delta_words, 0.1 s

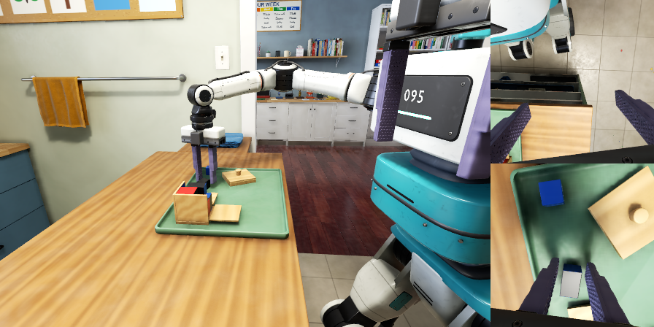R -129 316 763, 0 100 0, 93 0 -38, 40. L 204 82 291, 0 100 0, 10 0 -100, 128. Base. Camera 350, 0 33 94, 100 1 0

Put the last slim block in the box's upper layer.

R right 0 tipaway 0 close 17 L right 0 B500500500
